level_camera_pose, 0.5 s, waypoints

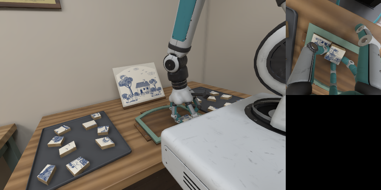R 164 307 521, 19 98 5, -98 19 8, 46, tips 0 -30 146, 89 -29 145, 19 26 146, -18 25 146, -89 -29 145. Base. Camera 341, -3 34 94, 100 9 0
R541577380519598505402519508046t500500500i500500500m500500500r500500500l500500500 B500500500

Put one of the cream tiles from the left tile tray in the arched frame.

R542577380519598505402519508046t500499500
